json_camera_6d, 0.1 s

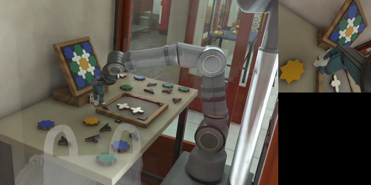R -159 35 1142, -9 92 37, -51 -36 78, 15, tips 13 20 104, 12 57 105, 6 37 53. Base. Camera 533, 8 -93 -37
{"arm": {"position": [-0.159, 0.035, 1.142], "rotation": [-0.854, 0.121, -0.507, -0.513, -0.365, 0.777], "gripper": 0.015, "thumb": [0.013, 0.020, 0.104], "index": [0.012, 0.057, 0.105], "middle": [0.006, 0.037, 0.053]}, "base": [0.000, 0.000, 0.000]}

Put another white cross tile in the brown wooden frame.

{"arm": {"position": [-0.096, 0.025, 1.181], "rotation": [-0.899, 0.089, -0.429, -0.430, -0.368, 0.825], "gripper": 0.000, "thumb": [0.014, 0.030, 0.102], "index": [0.014, 0.045, 0.102], "middle": [0.006, 0.037, 0.053]}, "base": [0.000, 0.000, 0.000]}
